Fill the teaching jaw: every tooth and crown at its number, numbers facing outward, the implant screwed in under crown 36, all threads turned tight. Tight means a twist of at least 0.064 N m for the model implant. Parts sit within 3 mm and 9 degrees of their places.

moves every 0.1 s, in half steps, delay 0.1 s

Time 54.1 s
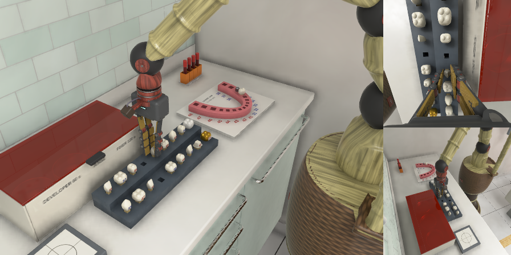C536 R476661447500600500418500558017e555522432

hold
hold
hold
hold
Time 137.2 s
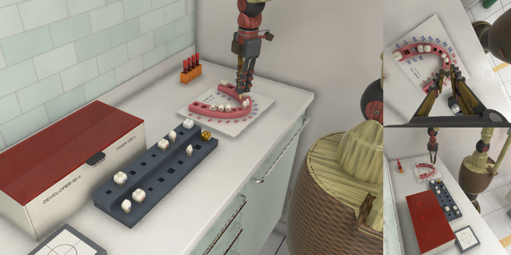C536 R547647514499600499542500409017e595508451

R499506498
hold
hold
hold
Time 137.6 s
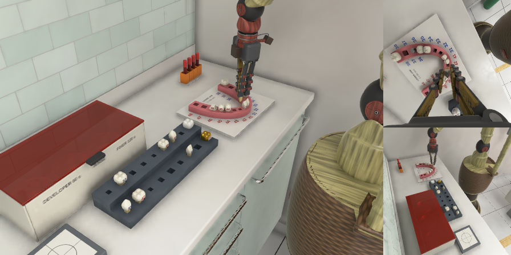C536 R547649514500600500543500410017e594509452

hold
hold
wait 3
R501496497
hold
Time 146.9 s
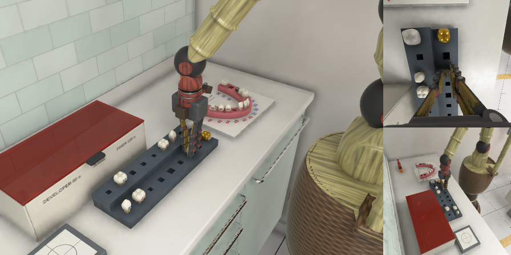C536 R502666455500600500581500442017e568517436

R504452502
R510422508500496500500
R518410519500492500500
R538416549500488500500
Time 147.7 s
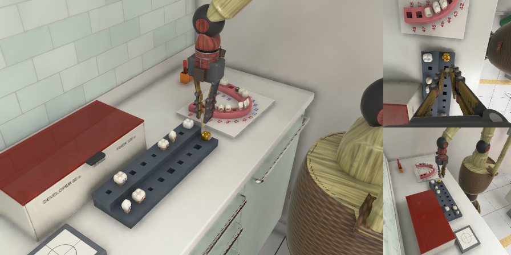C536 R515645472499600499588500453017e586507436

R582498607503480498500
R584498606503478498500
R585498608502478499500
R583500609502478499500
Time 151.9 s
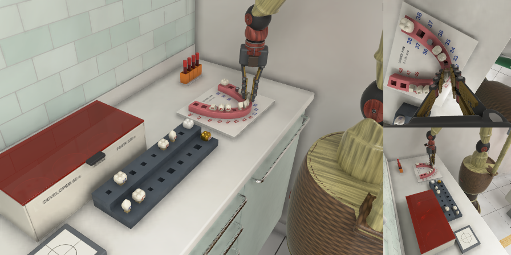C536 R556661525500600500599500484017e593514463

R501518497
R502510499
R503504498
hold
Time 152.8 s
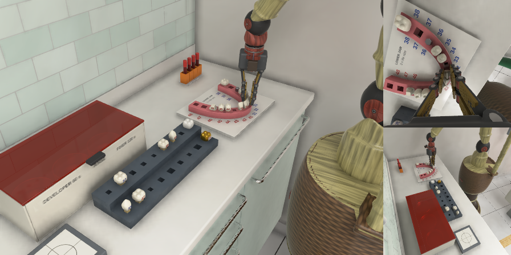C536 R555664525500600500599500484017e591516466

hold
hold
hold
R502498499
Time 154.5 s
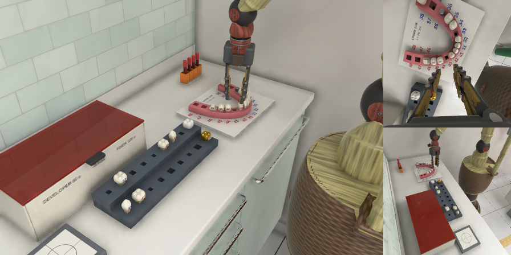C536 R538649502500600501597500476036e592507447

R425498393498512501500
R425498393498514501500
R425498393497514502500
R424498394497514502500
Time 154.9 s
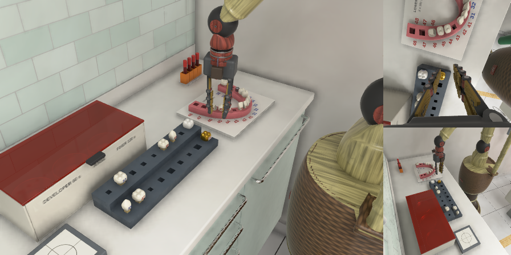C536 R523649481501600502594500467036e587507440

R425498396497514502500
R426498395497514502500
R426498395497512502500
R425496393497512502500
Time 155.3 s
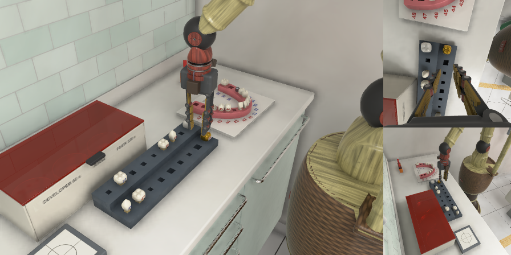C536 R507650459501600501591500458036e580509434

R424498394497512502500
R425498396497512502500
R426498395497512502500
R427498397498512501500
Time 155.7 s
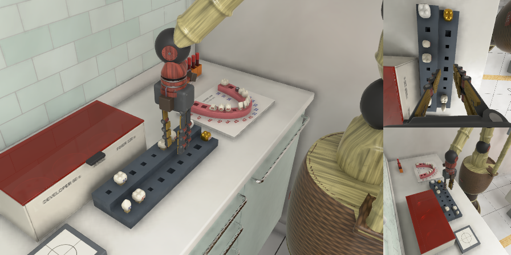C536 R491649438501600501587500450036e570512427

R429498400498510501500
R434498409497508502500
R445500423498506504500
R457504439499506503500
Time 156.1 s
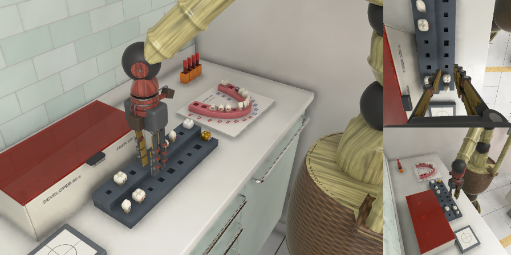C536 R476650418501600501583500444036e560517419

R476514463
R492522486
R502516499
hold
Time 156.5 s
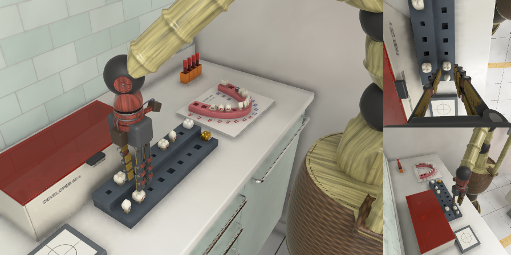C536 R470653409500600501582500442036e555520415

R501496502
hold
R503498501
hold
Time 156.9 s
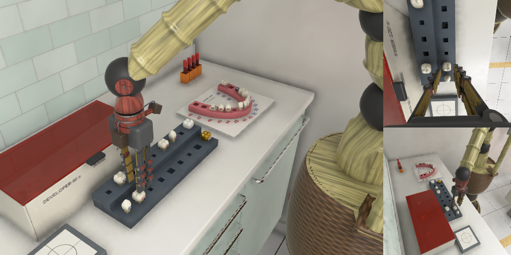C536 R470654409500600501582500442036e554521415

R504496502
hold
R504496502
hold
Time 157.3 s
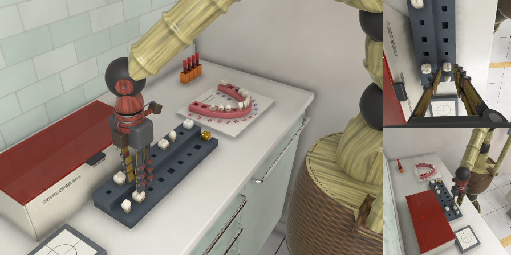C536 R470654409500600501582500442036e554521415

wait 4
R504510502
R504528502
R504544502
R503546501498500501500
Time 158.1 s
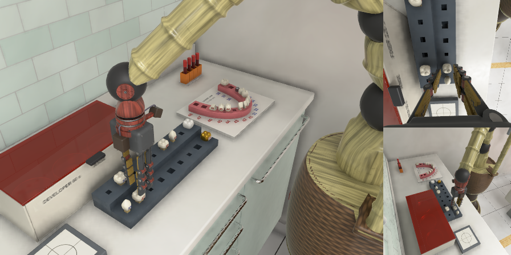C536 R470658410500600501582500442036e553522415

R503540501
R503528501
R504512500
hold
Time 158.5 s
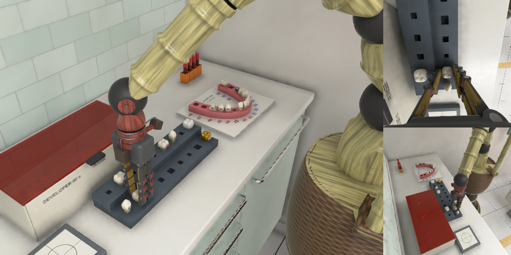C536 R470666410500600500582500442036e549526415

hold
R503496501500500500464
hold
hold
hold
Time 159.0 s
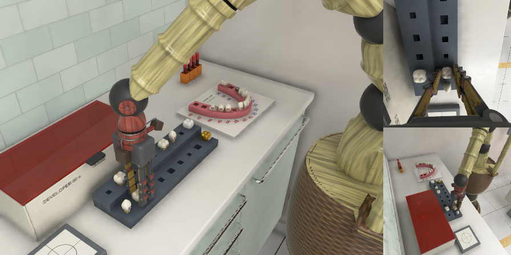C536 R470666410500600500582500442036e549526415

hold
hold
hold
hold
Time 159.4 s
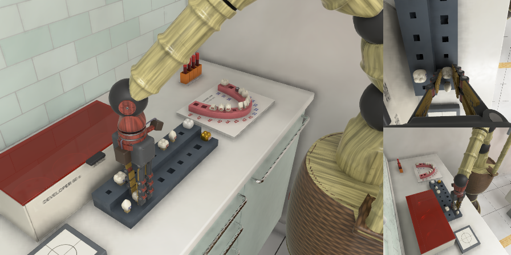C536 R470666410500600500582500442029e549526415

hold
hold
hold
hold
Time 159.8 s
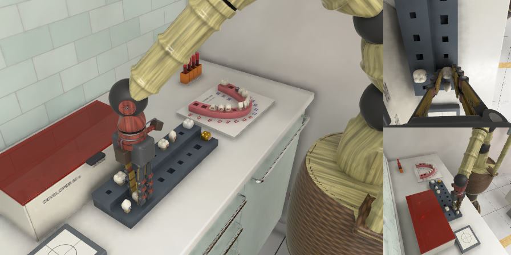C536 R470666410500600500582500442028e549526415

R503474501
R504450502
R506420510500506500500
R514408524500514500500
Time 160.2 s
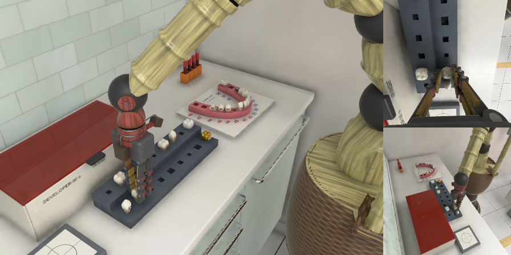C536 R470662410499600500582500442028e551524416

R527416558500524500500
R542438594499534498500
R550466619499542498500
R551484626502544499500
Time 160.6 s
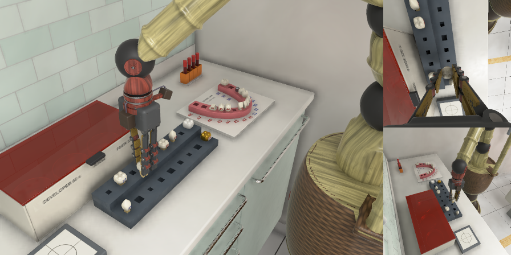C536 R475646420499600499571500430028e562515421

R555498625502546499500
R554498624502550499500
R555498625502552499500
R556498627502554499500
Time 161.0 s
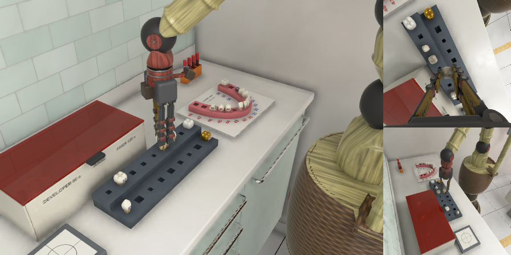C536 R485645446499600499545499411028e569512430

R556498627502554499500
R554498626501552497500
R554498626502552496500
R554500626503552498500
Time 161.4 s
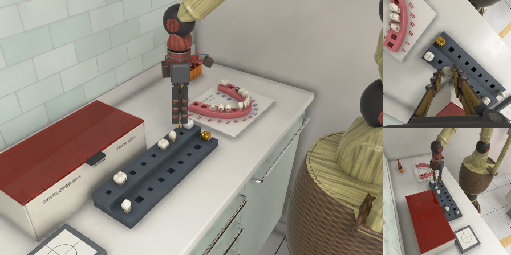C536 R497644474499600499505499400028e575511442

R555500625502548499500
R555498625502544499500
R553498622502540499500
R549502615502536499500
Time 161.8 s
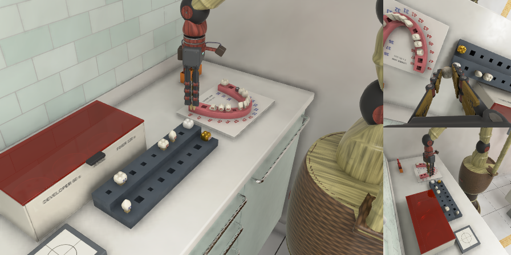C536 R507645496499600499475499403028e577512449

R543506596502528499500
R533512576503518498500
R518520543504510500500
R509526515
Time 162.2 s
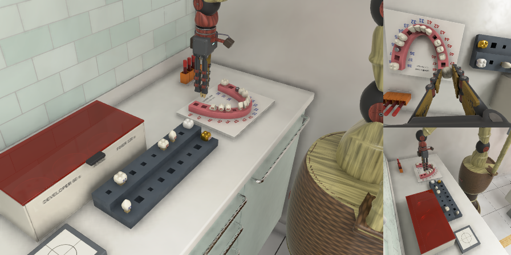C536 R515646516500600499456499410028e578515458

R502518499
hold
hold
R503498498
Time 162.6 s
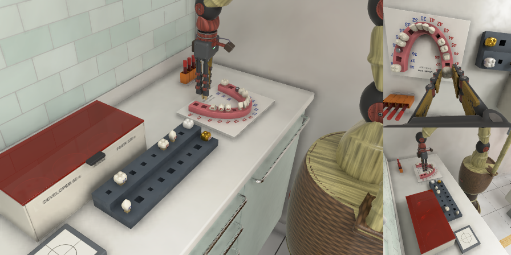C536 R516650518500600500455500411028e577516460

hold
hold
hold
R502498499
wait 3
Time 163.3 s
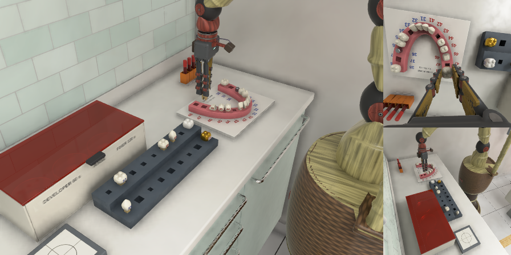C536 R516650518500600500455500411028e577516460

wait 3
R502502499
R499508498
R499514498
R502518499
R502520499
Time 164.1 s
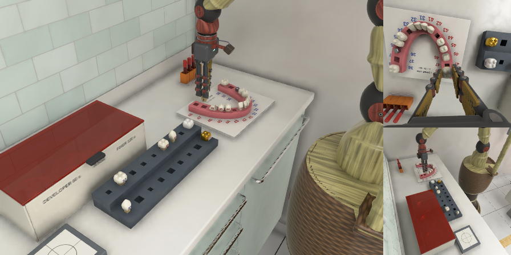C536 R515652518500600500455500411028e576517461

R503520498
R502518499
R503518501
R503522501
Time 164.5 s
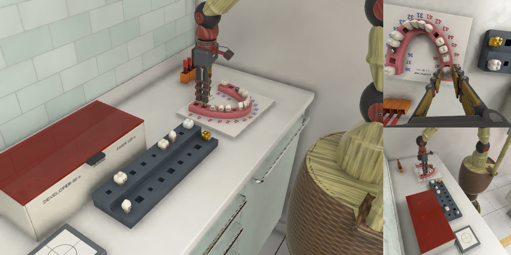C536 R516657518500600500455500411028e574519462

R503528498
R502526499
R502518499500500500500
R502508499
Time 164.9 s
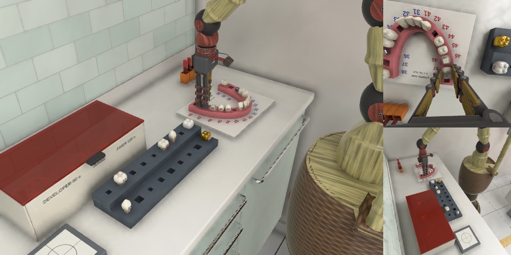C536 R516663518500600500455500411028e572522464

R502502499
R502502499
hold
hold
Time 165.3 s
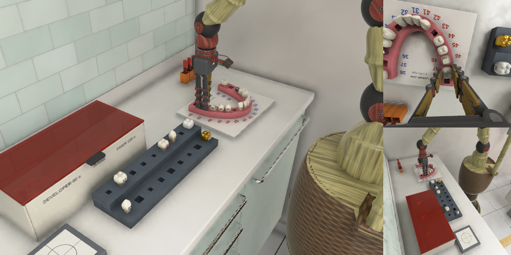C536 R516664518500600500455500411028e572522465

R502500499
R502498499500500500510
hold
hold
hold
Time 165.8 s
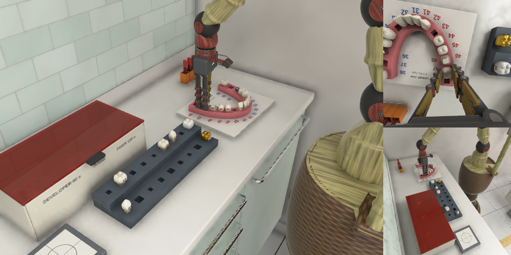C536 R516664518500600500455500411028e571522465

hold
hold
hold
hold
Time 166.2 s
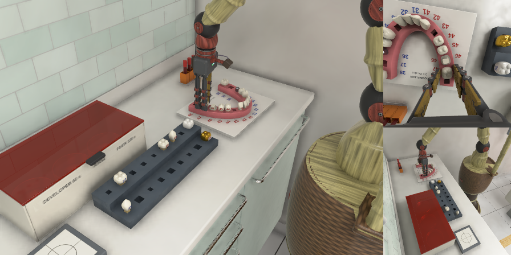C536 R516664518500600500455500411038e572523465

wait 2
R502476499
R501454497
R495430484
R488424460500502500505
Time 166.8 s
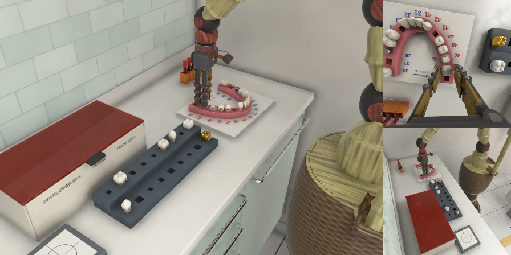C536 R515658518500600500455500411038e573521463

R473436427500504500500
R463458401
R456482391499504498500
R457494395497504499500
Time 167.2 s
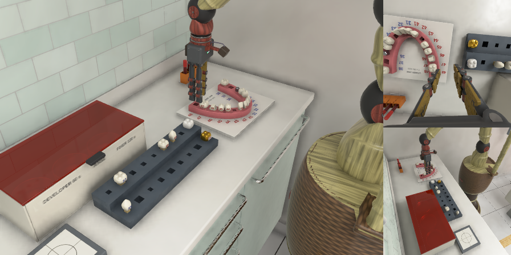C536 R509647502500600501453501412038e576514453

R464502412
R473504430498502501500
R487514459
R498520485
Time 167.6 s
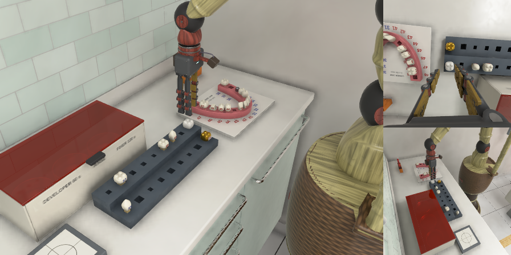C536 R502648485501600501451501413043e574513446

R504518500
hold
hold
R502496499
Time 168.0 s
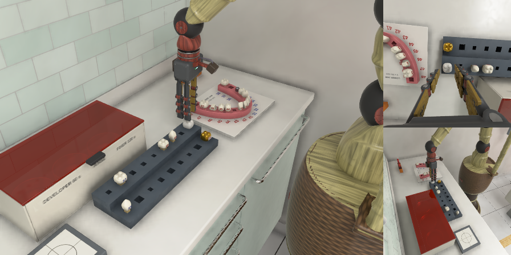C536 R502651485500600500451500413043e572514446

hold
hold
hold
R502496503
hold
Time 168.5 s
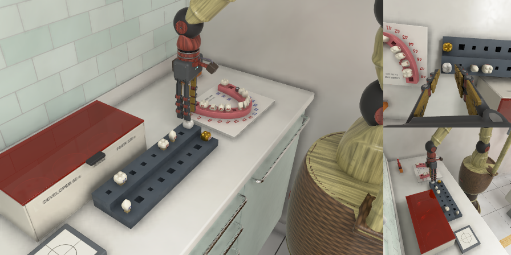C536 R501651485500600500451500413043e572514446

R503496501
hold
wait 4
R504510500
R504524500500498500500
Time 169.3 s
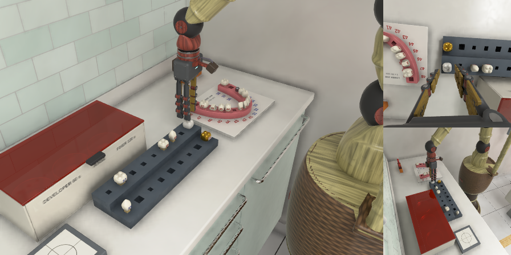C536 R501651485500600500451500413043e572514446

R504536500
R503538501
R503534501
R504524500
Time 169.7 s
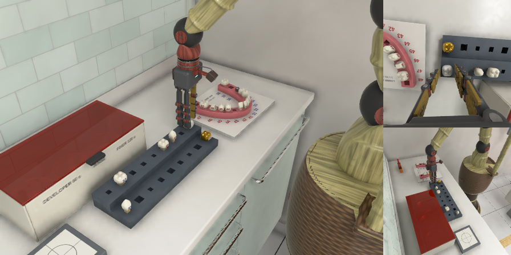C536 R501659485501600500452500412043e569517447

R504510500
hold
R503496501
hold
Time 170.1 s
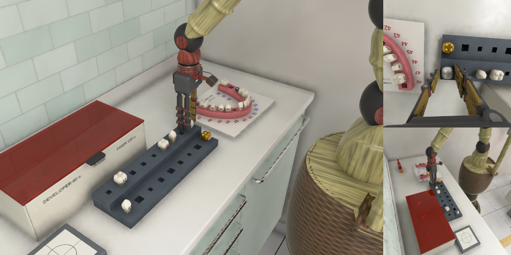C536 R502662485500600500452500412043e568518448

R501498502500498500460
R503498501500498500460
R502496499500500500460
Re492496507
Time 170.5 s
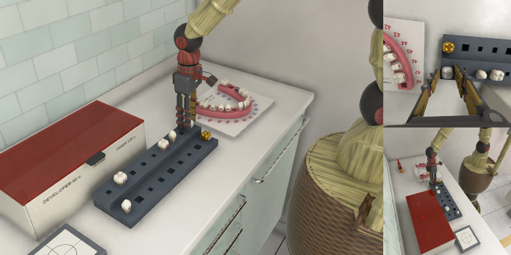C536 R502662485501600500453500412043e567519448

R503496501
R503498501498500501464
R503498501
hold
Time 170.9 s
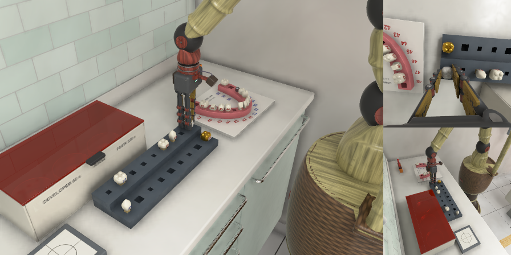C536 R501662485500600500452500412030e567518449

hold
hold
hold
hold
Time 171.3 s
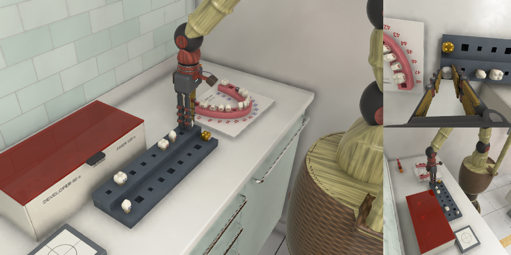C536 R501662485500600500452500412029e567518449

R504476500
R506454503
R516434519501504502500
R532436539500506500500
R553454571500512500500
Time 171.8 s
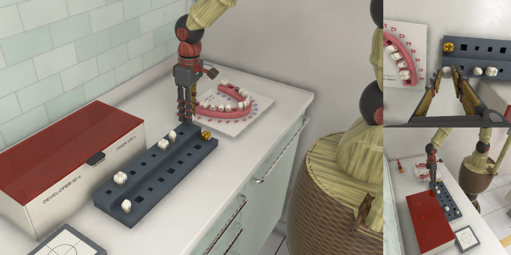C536 R502654486500600500452500413029e571515447

R570476595499518498500
R577494608500524500500
R579496609502526499500
R582498607503526498500
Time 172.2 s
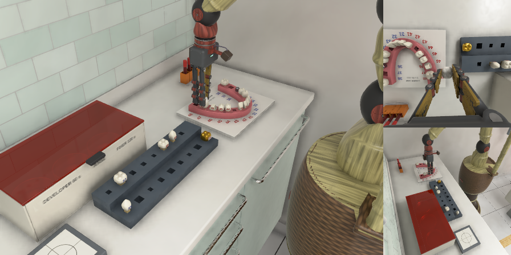C536 R515648503499600499442498419029e579512452

R582496607503526498500
R582498607502526499500
R579498607502526499500
R577502603502522499500
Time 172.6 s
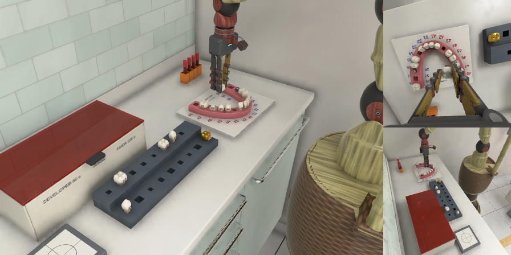C536 R531648524499600499428499431029e585514461

R570506595502520499500
R559514577501514497500
R544522558503510498500
R523528531
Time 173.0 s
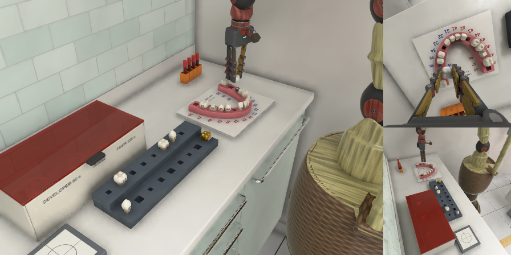C536 R546650544499600498419498442029e589517472

R510528508502502499500
R500516496
hold
R499498498
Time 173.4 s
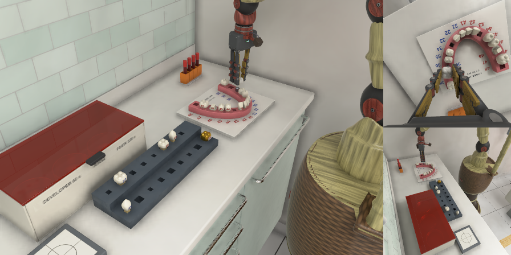C536 R549656548500600499417499444029e588520476

hold
R501498497
hold
hold
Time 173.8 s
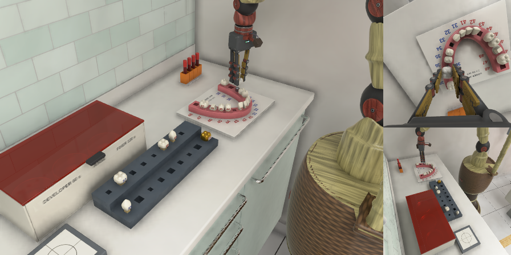C536 R549656548500600499417499444029e588520476

R499496494
hold
hold
hold
